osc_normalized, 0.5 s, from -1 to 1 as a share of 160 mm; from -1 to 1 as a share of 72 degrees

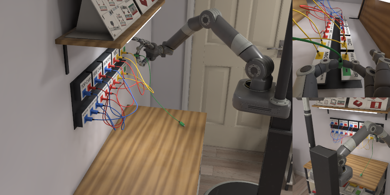R 759 10 1197, 40 92 7, -3 -6 100, 6, tips 0 -18 157, 30 94 176, 0 11 160, -30 94 176. Base. Camera -7 1846 1852, 32 -85 -42, -93 -36 1

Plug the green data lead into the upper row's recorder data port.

[0.181, 0.021, 0.143, 0.006, 0.004, 0.001, 1.00, 0.000, 0.000, 0.000, 0.000, 0.000, 0.000, 0.000, 0.000, 0.000, 0.000, 0.000, 0.000, 0.000, 0.000, 0.000]
